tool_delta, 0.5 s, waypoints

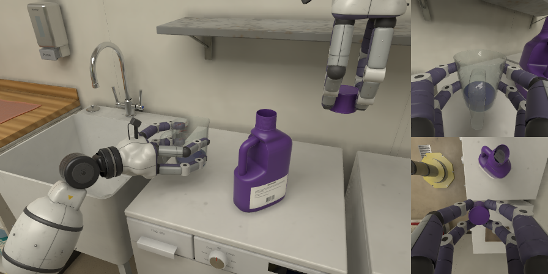R 275 219 555, 0 100 0, 36 0 93, 27, tips 30 -27 234, 29 26 234, -29 19 233, -29 -20 233. L -62 470 809, 80 11 58, 59 0 -81, 106, tips 30 66 234, 29 -66 234, -29 -63 234, -29 63 234. Camera 597, -1 49 87, 100 2 0

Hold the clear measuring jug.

R500500500500500500485t497524490i509463482m507481492r509521491 L582545469474490507485t500487498i500521498m500520497r500479498
